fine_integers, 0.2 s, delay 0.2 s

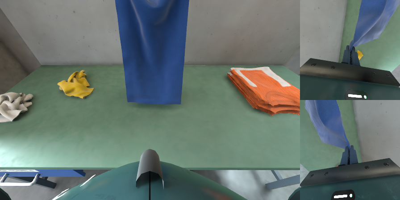R 592 -107 1300, 52 -1 -85, 85 -1 52, 3. L 593 103 1296, 53 1 -85, -85 1 -53, 3. Base. Head 0 45. Camera 114 -1 1286, 70 0 -71, 0 -100 0
59174,-10665,129962,19233,18975,5352,278,59289,10271,129551,-19000,19090,-5315,282,0,0,0,-11,7873

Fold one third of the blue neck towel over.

58842,-10576,130218,19181,18943,5401,3,58966,10296,129798,-19005,19046,-5365,1,1144,11,2,-11,7858
